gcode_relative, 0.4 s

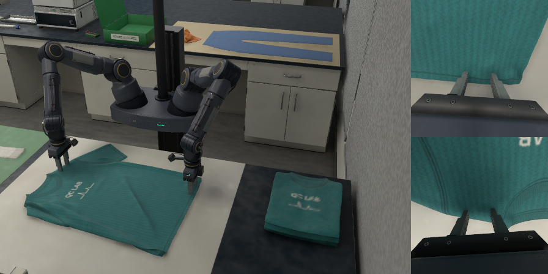R 490 -300 19, 0 0 -100, 100 0 0, 45. L 485 313 19, 0 0 -100, -100 0 0, 46. Base. Camera 1791 718 1128, -82 -22 -53, -26 97 0

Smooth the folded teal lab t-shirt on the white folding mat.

T1 G91 G1 X-0.4 Y-0.4 Z-4.8
T2 G91 G1 X0.4 Y0.0 Z-5.4
